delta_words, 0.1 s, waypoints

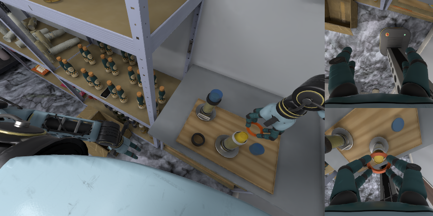R 358 464 185, 1 100 1, 54 1 -84, 31, tips 19 -23 131, 19 24 131, -19 24 131, -19 -24 130. L -181 645 146, 0 100 0, 95 0 -31, 112, tips 19 66 131, 19 -66 131, -19 -66 131, -19 66 131. Base. Camera 727, 0 86 50, 100 0 0

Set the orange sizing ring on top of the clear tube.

R left 13 down 38 near 7 tipleft 1 close 15t499512496i500481494m500480493r500518494 L right 0 tipaway 0 B500500500
